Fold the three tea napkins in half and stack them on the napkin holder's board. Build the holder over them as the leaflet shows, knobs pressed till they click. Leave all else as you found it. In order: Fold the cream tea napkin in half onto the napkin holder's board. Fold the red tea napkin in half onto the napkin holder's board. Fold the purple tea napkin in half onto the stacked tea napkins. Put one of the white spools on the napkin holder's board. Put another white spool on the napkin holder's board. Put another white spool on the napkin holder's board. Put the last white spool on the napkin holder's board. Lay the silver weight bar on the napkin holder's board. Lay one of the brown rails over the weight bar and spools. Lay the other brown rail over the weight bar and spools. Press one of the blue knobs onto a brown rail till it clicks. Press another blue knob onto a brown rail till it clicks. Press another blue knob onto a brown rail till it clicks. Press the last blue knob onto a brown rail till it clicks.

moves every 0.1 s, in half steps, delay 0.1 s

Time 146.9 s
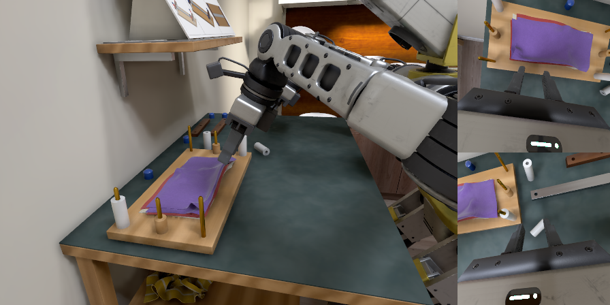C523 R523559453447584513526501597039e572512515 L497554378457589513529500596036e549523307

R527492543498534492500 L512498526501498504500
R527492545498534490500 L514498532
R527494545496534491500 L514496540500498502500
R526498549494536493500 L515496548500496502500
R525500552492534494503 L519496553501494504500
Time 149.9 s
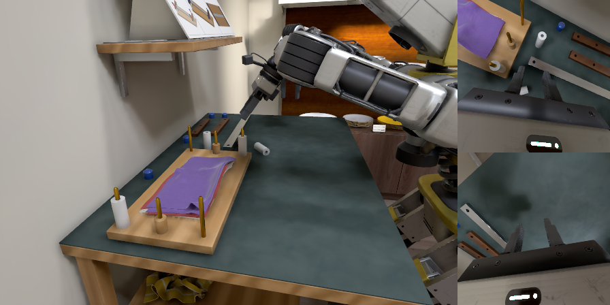C523 R554557512500600499585500447042e617523542 L506558459443582501502500600036e533512386

R500500500497516503500 L460516505
R500500500497516503500e510494500 L460516503
R498500499497516503500 L460516503
R498500499497516503500 L460516503
R500502500497516503500 L458518506
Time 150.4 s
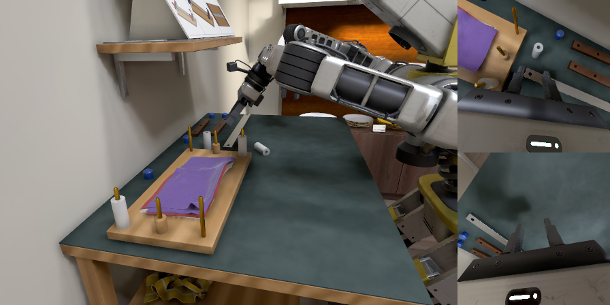C523 R554557512496600496575500434042e619523542 L495563460443582501503500600036e532516388

R500500500497516503500 L458518504
R500500500497516503500 L460516503
R500500498498512500500 L472510503
hold
hold
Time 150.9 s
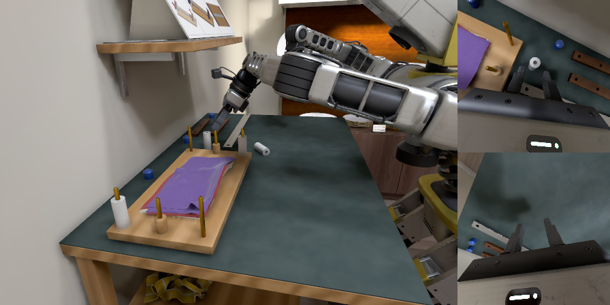C523 R554557512494600494566499425042e620524542 L486567461443582501503500600036e532520390

hold
L494508499
L488516501
L486522501
L486520501
